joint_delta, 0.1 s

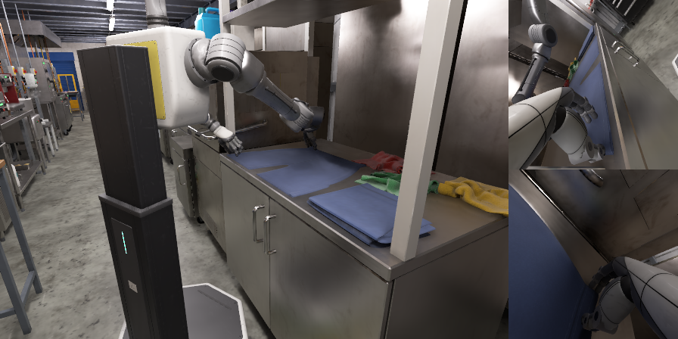R joints 54 20 -38 49 52 -43 -32, 861 -171 883, 26 -14 -95, 64 77 7, 48, tips 13 19 134, 25 83 135, 6 83 135, -11 84 131. L joints 25 51 -49 119 64 -44 -51, 540 130 881, 40 -16 -90, 14 98 -11, 48, tips 13 -19 134, 25 -83 135, 6 -83 135, -11 -84 131. Torso joints 822. Base. Camera -573 -806 1280, 77 55 -32, 58 -82 -2

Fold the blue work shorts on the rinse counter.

R500500500500500500500501t500500500i500500500m500500500 L499498498496499502497501t500500500i500500500m500500500r500500500 B500500500
